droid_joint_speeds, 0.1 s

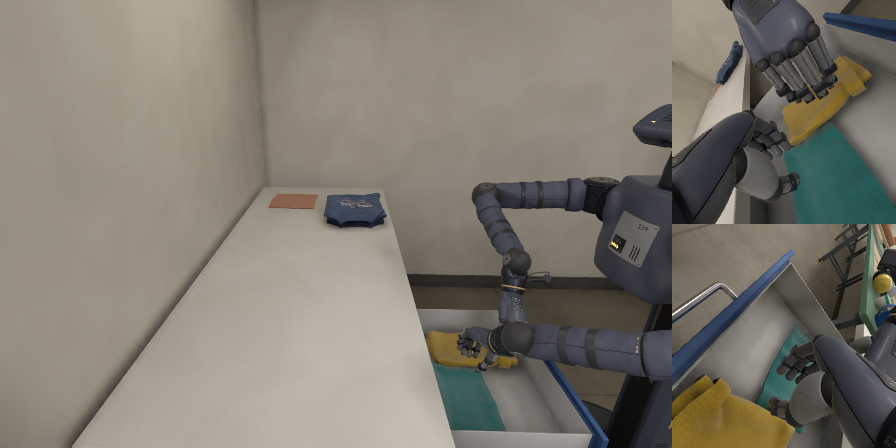R joints 85 21 -108 110 61 -45 8, 427 47 792, 22 -15 -96, 3 99 -14, 30, tips 15 24 124, 21 69 126, 4 70 125, -12 70 121, -28 72 109. L joints 83 48 -108 93 -52 33 101, 532 131 791, 20 -14 -97, 3 99 -14, 30, tips 15 -25 125, 21 -70 125, 4 -69 125, -13 -70 122, -28 -72 110. Torso joints 627. Base. Camera 899 899 1487, 0 -93 -38, -100 0 0

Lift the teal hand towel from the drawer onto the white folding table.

[-0.01, 0.09, 0.05, -0.14, 0.07, 0.25, -0.21, 0.69, 0.000, 0.000, 0.000, 0.000, 0.000, 0.000, 0.000, 0.000, 0.000, 0.000, 0.000, 0.000, 0.000, 0.000, 0.000, 0.26, 0.33, -0.22, 0.31, -0.33, 0.02, 0.15, 0.69, 0.000, 0.000, 0.000, 0.000, 0.000, 0.000, 0.000, 0.000, 0.000, 0.000, 0.000, 0.000, 0.000, 0.000, 0.000, 0.000, 0.000, 0.000, 0.00]
